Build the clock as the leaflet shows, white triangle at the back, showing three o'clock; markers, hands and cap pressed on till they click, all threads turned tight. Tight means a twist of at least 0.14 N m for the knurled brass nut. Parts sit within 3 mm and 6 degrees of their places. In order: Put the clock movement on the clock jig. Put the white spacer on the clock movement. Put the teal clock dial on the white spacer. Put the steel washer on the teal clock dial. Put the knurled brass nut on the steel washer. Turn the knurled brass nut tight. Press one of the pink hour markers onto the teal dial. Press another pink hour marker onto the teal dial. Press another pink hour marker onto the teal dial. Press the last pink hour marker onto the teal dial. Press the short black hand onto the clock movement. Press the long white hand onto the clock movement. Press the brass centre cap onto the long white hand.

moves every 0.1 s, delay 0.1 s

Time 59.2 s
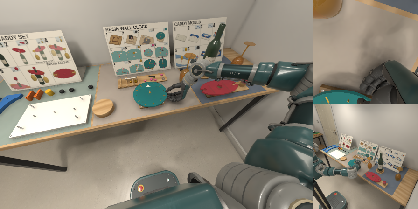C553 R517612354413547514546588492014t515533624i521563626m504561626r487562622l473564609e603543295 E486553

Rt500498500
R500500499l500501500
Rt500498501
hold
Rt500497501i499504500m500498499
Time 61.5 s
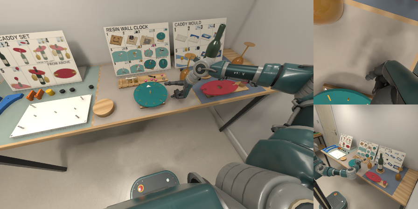C553 R519609356412545515545589494065t515488623i515593627m506543574r490541567l479539560e606544293 E486553

Ri498541478
hold
hold
hold
hold
hold
hold
Ri499541478
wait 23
Ri499541478
R504511496498500497500t500508501i499524491
R502511495498499491500t499514501i499505497
R499511494497498484500t500515499i500497495
R495509494498498481500t500514493i499499494
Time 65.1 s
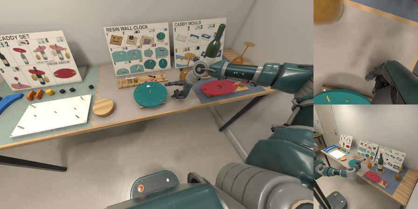C553 R519611355416552514551586494052t515498624i516587627m506543574r490541567l479539560e603542295 E486553

R491504494499498480500t501514484i499498488
R491501495499498480500t500511485i500493484e476490522
R492500497500497481500t501510489i501491487e474493522
R492498501500497481500t500510496i501490493
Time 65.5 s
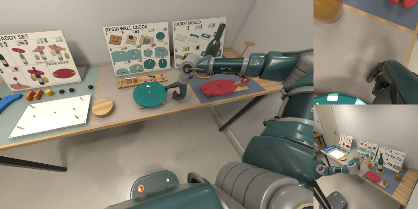C553 R517613353430571511571570494033t516514611i515581615m506543574r490541567l479539560e595538302 E486553

R491496506500497481500t500501499i500501500
R491491515499497481500t500504499i500497499m500500498r500500498l500500499
R492488523499497481500t500501500i500496500m501500500r500499500l500499500
R492485527499497481500t501503500i501495499m500500501l500499500
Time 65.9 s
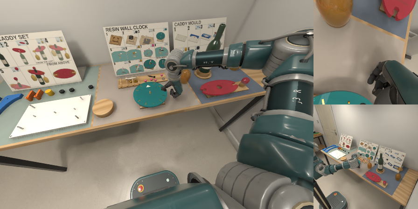C553 R515613356451587508587549498024t516520607i516575609m506544574r490541566l479539560e582533311 E486553

R492486527499496482500m500500501l500500501
R492488529499496482500t500500499i500498499l500501500
R493491533499497483500t500503499i501495499m500500498r500501498l500501498
R493495541499497485500t499500500i499500500m500501500r500501500l501500500
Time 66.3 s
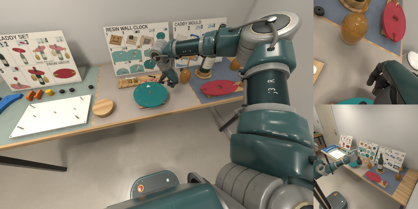C553 R514607368475597503597524502019t517523606i517570607m506543574r490540566l478539560e563529318 E486553

R494499547499498488500t500502500i500498500m500500499r500500499l501500500
R495504547499498489500t500500501i499503501m500500501r500500501
R495507544499498490500
R496512531500498493500i500502500
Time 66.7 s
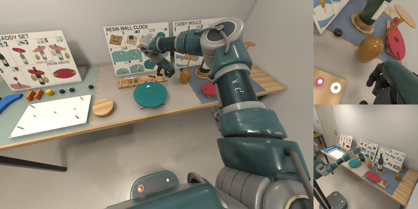C553 R512607388496600500600504505017t517524606i517569608m506544574r490540566l479539559e535538324 E486553

R498518516
R501520505
R501516501
R500510499
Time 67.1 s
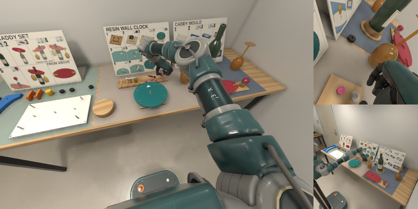C553 R512614395500600499600500506018t517524607i517570607m506544574r490540566l479539559e529545325 E486553

hold
hold
hold
hold
R500500498
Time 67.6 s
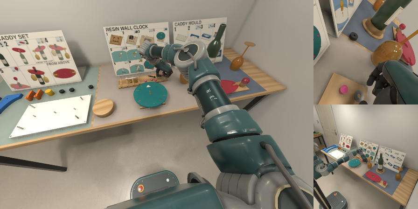C553 R512616395500600500600500506018t517524607i517570607m506544574r490540566l479539559e529547325 E486553

R500503498e500509501
R500507498e501513501
R501511498e499514501
R500511498e499513500
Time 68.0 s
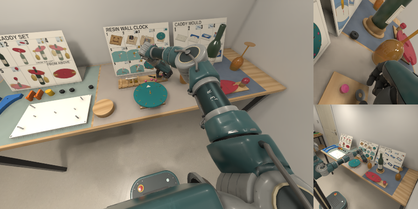C553 R512619395500600500600500506018t517524607i517570607m506544574r490540566l479539559e529549325 E486553

R500509498e497511501
R500506498
R500503499
hold
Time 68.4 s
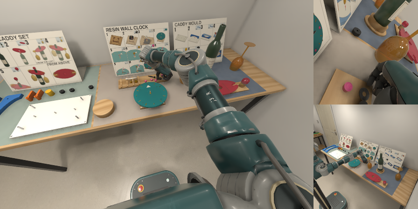C553 R512622395500600500600500506018t517524607i517570607m506544574r490540566l479539559e530553325 E486553

hold
Rt501500500
Rt501503500i500498501
R499501498t501505500i500495501
hold
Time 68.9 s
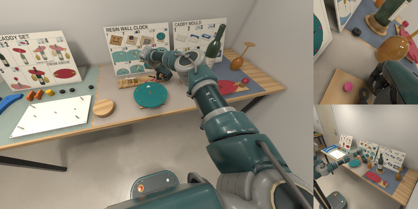C553 R512622396500600500600500506016t517525607i517570607m506544574r490540566l479539559e529553325 E486553

R498501498i501495500
Ri501495500
R498501498t500501500
Rt500502500
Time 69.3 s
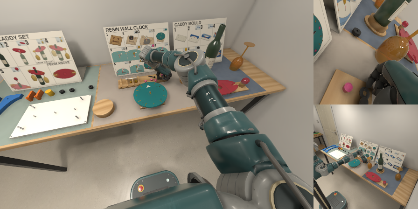C553 R512622396500600500600500506009t517530606i518564608m506544574r490540566l479539559e529553325 E486553

Rt500501500i500499500
Rt500500499i500497499m500500499r500500499
Rt500501498i500496498m500500497r500500497l500500497
hold
Rt501503499i501496499m500500497r500500497
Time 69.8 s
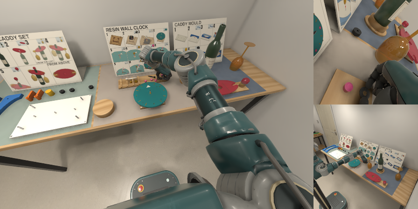C553 R512622396500600500600500506009t517529606i518563607m506544573r490540565l479539559e529553325 E486553

Rt500503499m500500497r500500497l501500498
Ri501496499m500500497r500500497l501501498
Rm500500497r500500497l500501498
R499498498i500495499m500500497r500500497l500500498
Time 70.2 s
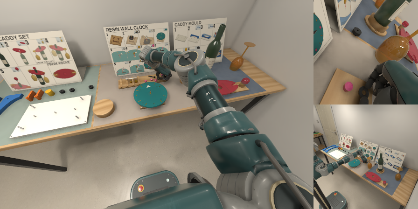C553 R512622396500600500600500506008t518530606i518563607m506544569r490540561l479540555e529553325 E486553

R498488496
R496476492m500501497r500501498l500501498
R490472479
R482476464
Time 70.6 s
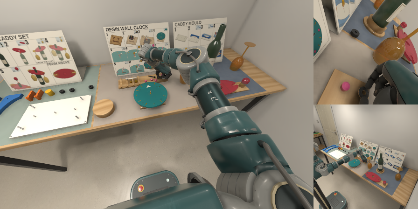C553 R511618394500600500600500506008t518530606i518563608m506544566r490540559l479540553e531549325 E486553

R477480456r499501499
R476481455
R476483454
R476485454e499481496
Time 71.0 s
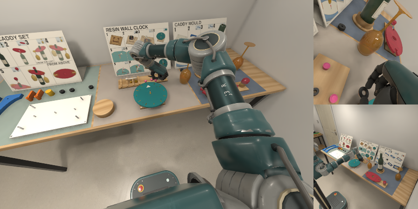C553 R503609378500600501600500507008t518530606i518563608m506545564r490542557l478541552e538539324 E486553

R476487456e493479495
R477489459e493483495
R482492466e493489497
R487495475e493491497
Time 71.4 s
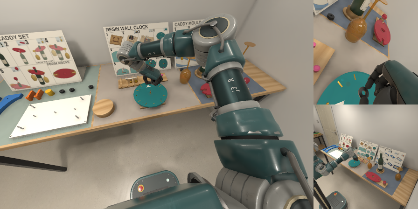C553 R494603361500600501600500507008t518530606i518563608m506545564r490542557l478541552e537531323 E486553

R492501485e492494498
R495506492e493498499
R498506498e495498499
R499502499e498500500
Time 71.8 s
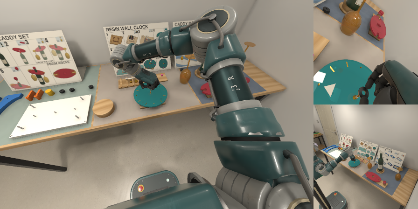C553 R490604354500600500600500506008t518530606i518563608m506545564r490542557l478541552e535528322 E486553

hold
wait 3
R500500499
hold
hold
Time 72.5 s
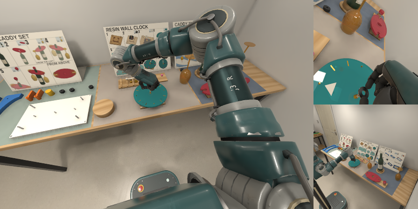C553 R490604354500600500600500506008t518530606i518563608m506545564r490542557l478541552e534528322 E486553

hold
R500501499
R500503498
R500505497
R499505498
R499505499
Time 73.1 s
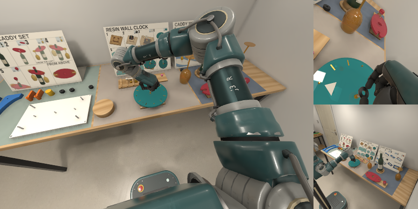C553 R490606353500600500600500506008t518530606i518563608m506545564r490542557l478541552e534528322 E486553

R499505499
R500506498
R500506498
R499506499t500502499i501495497r500501500
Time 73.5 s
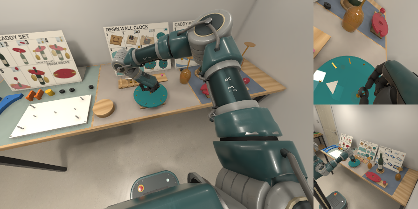C553 R490608353500600500600500506008t518530606i518563608m506545564r490542557l478541552e534530322 E486553

R499505499
R499505499
R499505499
R499505499
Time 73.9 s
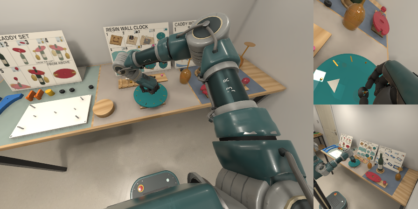C553 R490611353500600500600500506008t518530607i518562608m506545564r490542557l478541552e534531323 E486553

R500505499
R500499499
hold
hold
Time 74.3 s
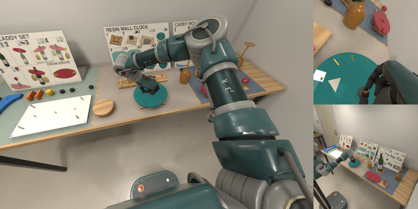C553 R490612353500600500600500506008t518530607i518562607m506545564r490542558l478541552e534532323 E486553

hold
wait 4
R499500499
R499502499
R499505498
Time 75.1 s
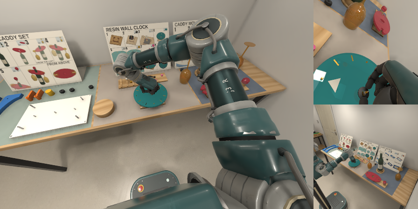C553 R490612353500600500600500506008t518530607i518562607m506545564r490542558l478541552e533532323 E486553

R499506498
R499499499
hold
Rt499503497i500496499
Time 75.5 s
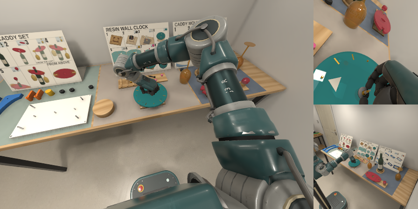C553 R490612353500600500600500506008t518530607i518562607m506545564r490542558l478541552e533532323 E486553

hold
hold
hold
hold
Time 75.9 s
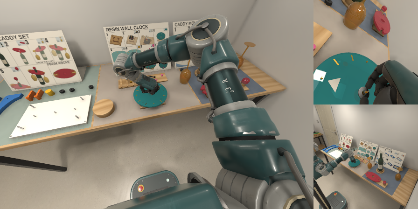C553 R490612353500600500600500506008t517530607i518563608m506545564r490542558l478541552e534532323 E486553

hold
R500501499
R500503499
R499505499
R499504499
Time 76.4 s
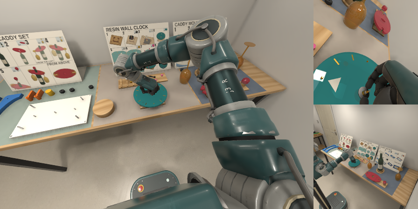C553 R490613353500600500600500506008t517530607i518563608m506545564r490542558l478541552e534532323 E486553

hold
hold
Rt500502499i501496499
Rt500501500i500499500
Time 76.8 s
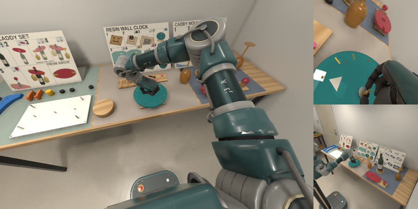C553 R490614353500600500600500506008t517530606i518563608m506545564r490542558l478541552e533533323 E486553

Rt500499500i500501500
hold
Rt500497500i500503500
Rt500493501i499507500m500499504r500499502l500499502
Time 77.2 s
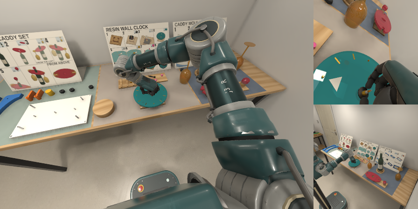C553 R490614353500600500600500506009t517530606i518563608m506545564r490542558l478541552e533533323 E486553

Rt500494501m500500506r500498504l500499504
Rt500497500m500500506r500497504l500499503
Rm500500506r500498504
Rt500500499r500499503l500500502
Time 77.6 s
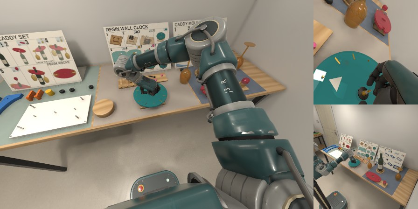C553 R490614353500600500600500506018t517524607i517570608m506544570r490540561l478540555e533533323 E486553

Rl500500503
Rm500500501r500500502l500500502
R499499498l501500502
Rr500501501
Rr500501501
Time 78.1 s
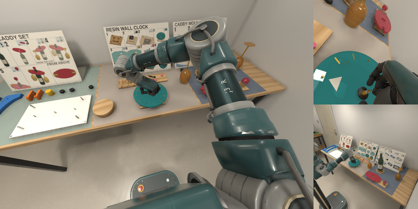C553 R490614353500600500600500506018t517524606i517570608m506544574r490539565l478540558e533533323 E486553

R500499499r500501501l500499501
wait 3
R499492499
R499485499
R499481499
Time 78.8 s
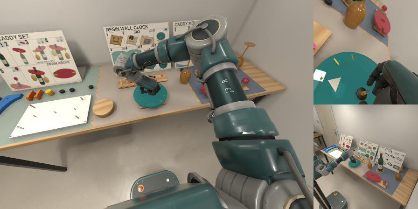C553 R490611353500600500600500506018t517524606i517570608m506544574r490540566l478539560e534532323 E486553

R500483499
R500489499
hold
R499499499
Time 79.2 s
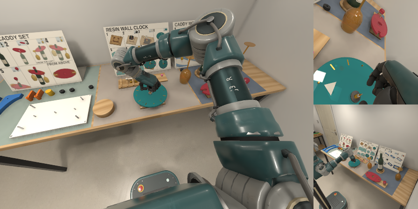C553 R490606353500600500600500506018t517524606i517570608m506544574r490540566l478539560e535529322 E486553

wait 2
Rt500498504i499503505
Rt501489513i498514514
Rt502476517i498527516
Rt498468512i500530509
Rt499476505i501520502
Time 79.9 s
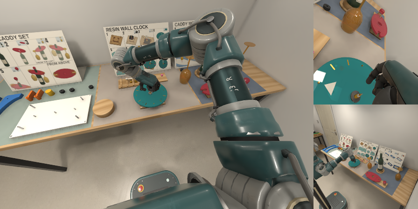C553 R490606353500600500600500506036t518513619i514585622m506544574r490540566l478539560e535529322 E486553

Rt498488500i501509499
Rt498496499
hold
R499498499t499505501i500498501
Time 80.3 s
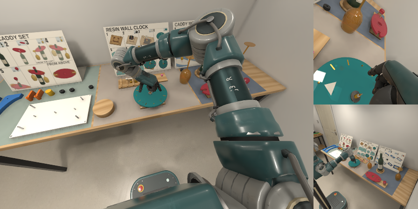C553 R490606353500600500600500506070t516489624i515605624m506544574r490540566l478539560e535529322 E486553

R498491501500498500500t500511501i500493501
R495483504500495500500t500515501i500488501
R491486509500489500500t500512500i500488500
R488495514500483500500t500511500i500488500
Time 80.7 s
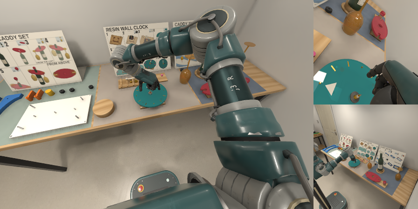C553 R489603354500600500600500509056t515499625i515597625m506544574r490540566l478539560e534527321 E486553

R486501517500481500500t500512500i500487500
R486502518501481500500t500514500i500487500
R486502517501480500500t500512500i500488500
R486502517500480500500t500509500i500488500
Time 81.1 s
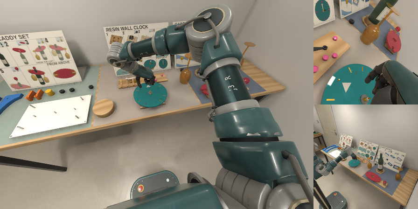C553 R484602361500600499594500534034t515514625i515581625m506544574r490540566l478539560e532527321 E486553

R486502517500480500500t500508500i500490500
R486502517501481500500t500501500i500497500
R486502517501481500500i500499500
R486503517501481500500t500503500i499498500e500513504
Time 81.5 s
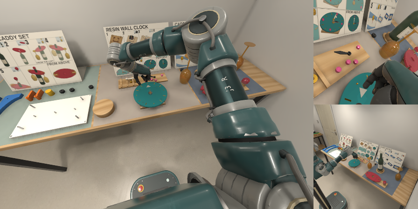C553 R479603369500600499580500559018t515523625i516569625m506544574r490540566l478539560e530528321 E486553

R487504517500480500500t500505499i500495499l501500499
R487505517500480501500t500502500i500498500l501500500
R486504518501481501500t500503500i500498500
R486505517501481500500t500506499i500495499m500500498r500500498l500500498
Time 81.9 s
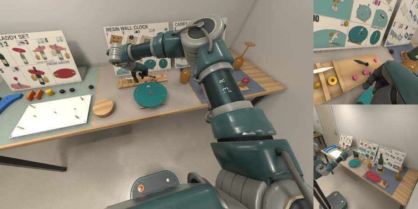C553 R472605378500600499558500582015t515526624i515567625m506544574r490540566l479539559e530533323 E486553

R486505517500481500500t500501500i499500500m500500501r500500501l500500501
R486505517500481500500t500499500i500502500r500500501l500500501
R486506516501481501500r500500501l500500501
R488507514501482501500
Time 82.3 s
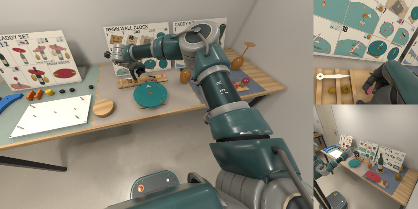C553 R467607385501600499536500593012t515528624i515566625m506544574r490540566l479539560e529535323 E486553

R492509509501489501500t500499500
R497510504500496500500
R498507499500499500500
hold
